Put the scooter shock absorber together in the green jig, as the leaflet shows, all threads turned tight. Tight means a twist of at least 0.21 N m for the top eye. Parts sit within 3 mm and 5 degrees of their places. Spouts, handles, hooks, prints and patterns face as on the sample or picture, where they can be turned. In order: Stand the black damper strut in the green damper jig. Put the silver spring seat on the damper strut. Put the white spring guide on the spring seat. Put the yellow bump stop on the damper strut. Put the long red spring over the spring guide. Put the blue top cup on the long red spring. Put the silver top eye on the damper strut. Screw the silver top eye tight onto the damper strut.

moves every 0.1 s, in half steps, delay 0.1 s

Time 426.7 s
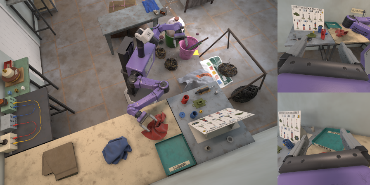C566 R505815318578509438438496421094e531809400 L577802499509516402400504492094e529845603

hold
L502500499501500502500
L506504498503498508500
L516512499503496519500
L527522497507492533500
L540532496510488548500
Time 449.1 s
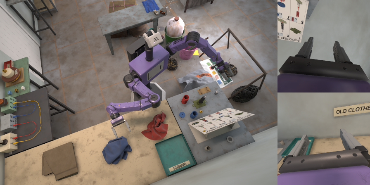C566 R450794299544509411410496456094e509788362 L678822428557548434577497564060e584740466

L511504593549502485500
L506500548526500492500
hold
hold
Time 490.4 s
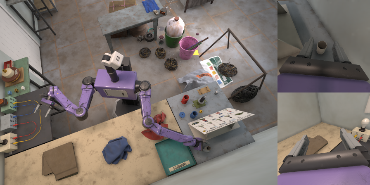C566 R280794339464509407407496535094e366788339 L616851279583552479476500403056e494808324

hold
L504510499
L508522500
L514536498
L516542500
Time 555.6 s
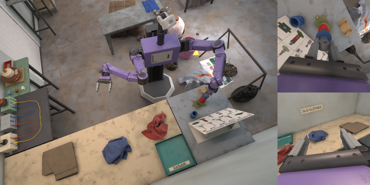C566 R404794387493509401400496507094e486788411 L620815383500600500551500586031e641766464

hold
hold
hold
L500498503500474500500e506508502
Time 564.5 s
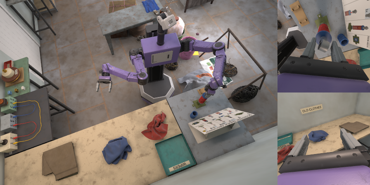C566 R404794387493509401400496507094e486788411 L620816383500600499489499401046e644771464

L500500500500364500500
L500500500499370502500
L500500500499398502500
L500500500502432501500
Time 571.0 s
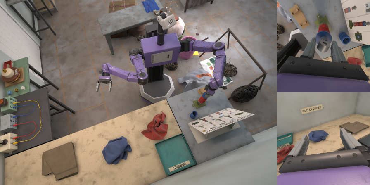C566 R404794387493509401400496507094e486788411 L620817383500600500479500402046e643771463

L500500500500364500500
L500500500500362500500
L500500500499382502500
L500500500500414500500
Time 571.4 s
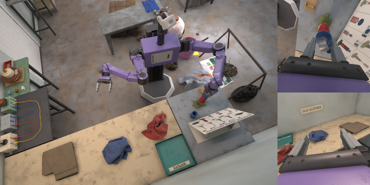C566 R404794387493509401400496507094e486788411 L620816383500600500558500419046e644773463

L500500500500452500500
L500498500
hold
hold
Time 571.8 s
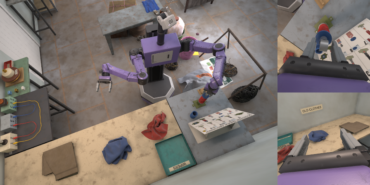C566 R404794387493509401400496507094e486788411 L620817383500600500585500448046e644774463

L500500500500500500460
L500500500500500500460
L500500500500500500466
hold
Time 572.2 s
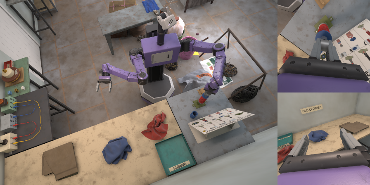C566 R404794387493509401400496507094e486788411 L620816383500600500586500448019e644774463

L502500501500506500500
L502500501500518500500
L500500500500546500500
L500500500500586500500
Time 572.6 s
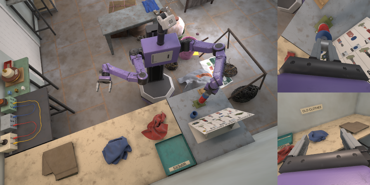C566 R404794387493509401400496507094e486788411 L620816383500600500582500443020e644774463

L500500500500618500500
L500500500500632500500
L500500500500636500500
L500500500500636500500
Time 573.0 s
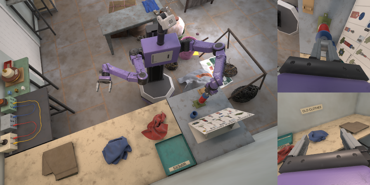C566 R404794387493509401400496507094e486788411 L620816383500600500527500404020e644772463

L502500501500638500500
L500500500498638499500
L500500500498638499500
L500500500498636499500
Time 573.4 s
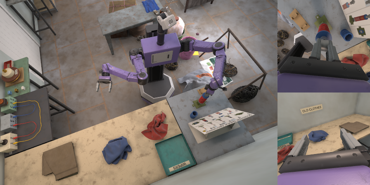C566 R404794387493509401400496507094e486788411 L620816383500600500447500415020e643771464

L500500500498636499500
L500500500498638499500
L500500500498638499500
L501500498498638499500
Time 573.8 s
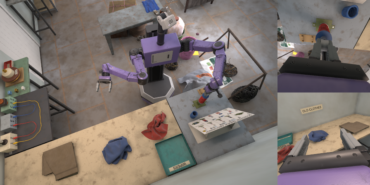C566 R404794387493509401400496507094e486788411 L620817383500600500401500483020e643769464

L501500498498636499500
L501500498498638499500
L500500500498638499500
L500500500498638499500
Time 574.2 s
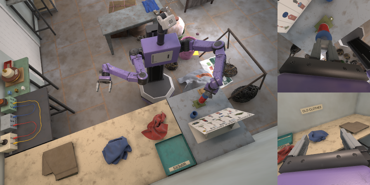C566 R404794387493509401400496507094e486788411 L620817383500600500421500562020e642768464

L501500498498636499500
L501500498500636500500
L501500498500636500500
L500500500498638499500
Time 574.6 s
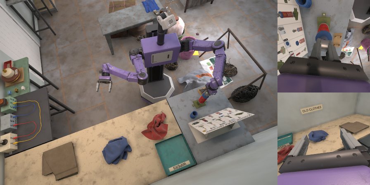C566 R404794387493509401400496507094e486788411 L620817383500600500493500600020e642767464

L500500500498612499500
L500500500498568499500
hold
L501500498500506500500
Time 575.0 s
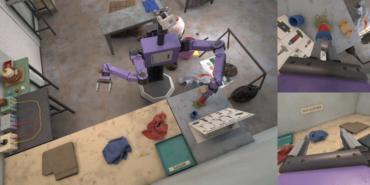C566 R404794387493509401400496507094e486788411 L620817383500600500551500586020e641766464

hold
hold
hold
L500500500498500499526
hold
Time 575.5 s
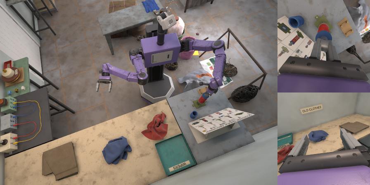C566 R404794387493509401400496507094e486788411 L620817383500600500552500585020e641766464

hold
hold
L500500500500474500500
L500500500500430500500
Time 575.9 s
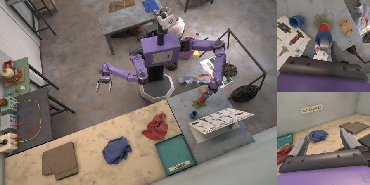C566 R404794387493509401400496507094e486788411 L620817383500600500552500586046e641766464

L500500500499390502500
L500500500499370502500e507512497
L500500500499364502500
L500500500502362501500
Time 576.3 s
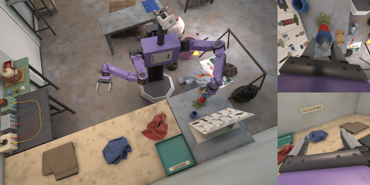C566 R404794387493509401400496507094e486788411 L620817383500600499490501600046e642767464

L502500501500362500500
L499500502500364500500
L499500502500364500500
L499500502499364502500
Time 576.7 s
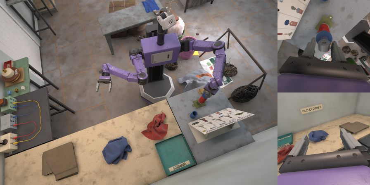C566 R404794387493509401400496507094e486788411 L620817383500600500420500559046e642768464

L500500500500362500500
L500500500500362500500
L500500500500362500500
L500500500500364500500
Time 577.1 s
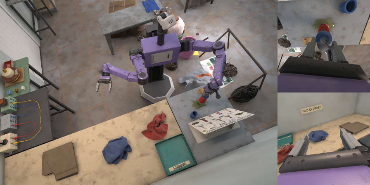C566 R404794387493509401400496507094e486788411 L620817383500600500402500480046e643769464

L500500500500364500500
L500500500500364500500
L500500500500362500500
L500500500500362500500
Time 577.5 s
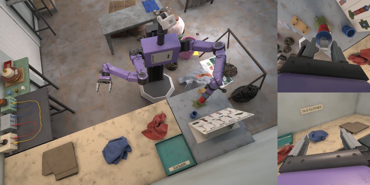C566 R404794387493509401400496507094e486788411 L620817383500600500449500414046e643770464

L500498500500362500500
L500498500500364500500
L500500500499364502500
L500502500499364502500e507518497
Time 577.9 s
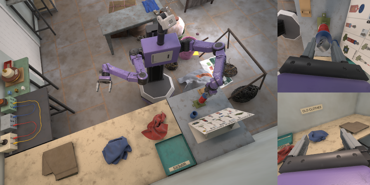C566 R404794387493509401400496507094e486788411 L620817383500600500530500405046e644771463

L500500500500382500500
L502500501500414500500
L500500500500452500500
L499500502
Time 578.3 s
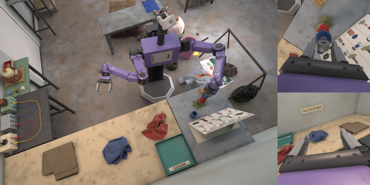C566 R404794387493509401400496507094e486788412 L620817383500600499583499444046e644774463

L499500502500494500500
hold
L500500500500500500460
L500500500500500500460
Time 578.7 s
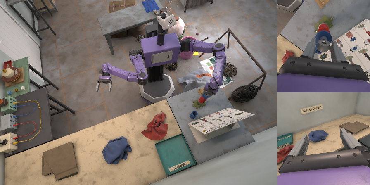C566 R404794387493509401400496507094e486788412 L620817383500600499586500448043e645774463

L500500500500500500469
hold
L500500500500506500500
L500500500500518500500
L500500500500548500500
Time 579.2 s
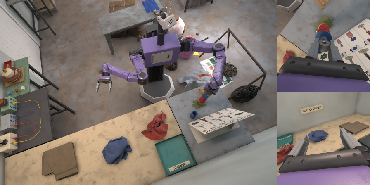C566 R404794387493509401400496507094e486788412 L620817383500600499585499447031e645774463

L500500500500586500500
L500500500500618500500
L500500500500632500500
L500500500500636500500
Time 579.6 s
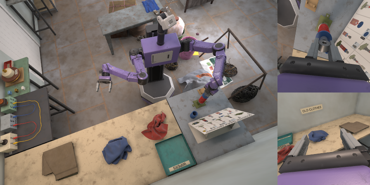C566 R404794387493509401400496507094e486788412 L620817383500600499546500411031e644773463

L500500500501636498500
L500500500501638498500
L500500500501638498500
L502500501498638499500
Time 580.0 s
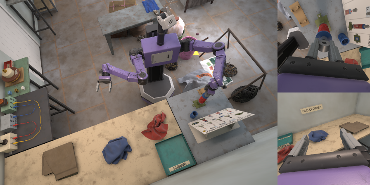C566 R404794387493509401400496507094e486788412 L620817383500600500465500406031e644771463

L502500501498636499500
L500500500498636499500
L500500500500636497500
L500500500500638497500
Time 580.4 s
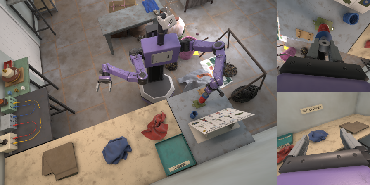C566 R404794387493509401400496507094e486788412 L620817383499600500407499463031e643770464

L501500498498638499500
L501500498498638499500
L501500498498636499500
L500500500498636499500
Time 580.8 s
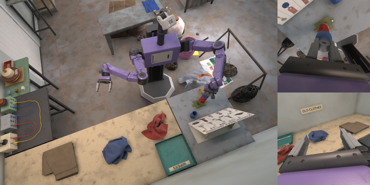C566 R404794387493509401400496507094e486788412 L620817383500600500410500544031e642768464

L500500500498638499500
L500500500498638499500
L501500498498638499500
L501500498498636499500
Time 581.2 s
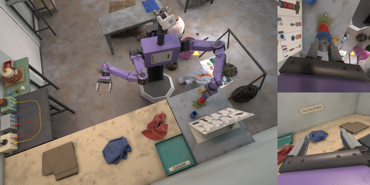C566 R404794387493509401400496507094e486788412 L620817383500600500473500596031e642767464

L501500498498636499500
L501500498498612499500
L501500498498568499500
hold
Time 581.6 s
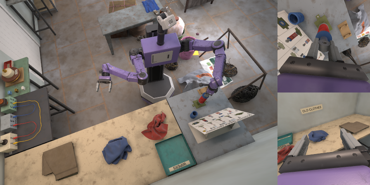C566 R404794387493509401400496507094e486788412 L620817383500600500547500588031e641766464

hold
hold
L500500500498500499515
hold
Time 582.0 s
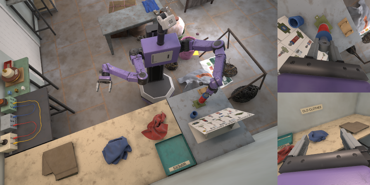C566 R404794387493509401400496507094e486788412 L620817383500600500552500586034e641766464

L500500500
hold
L500500500500492500500
L500500500500454500500
L500500500499410502500
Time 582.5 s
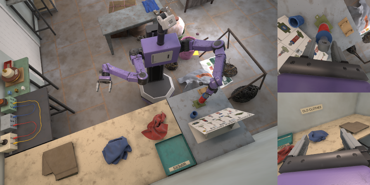C566 R404794387493509401400496507094e486788412 L620817383500600500551500586046e641766464

L500500500499376502500
L500500500499366502500
L500500500502362501500e504510495
L500500500500362500500
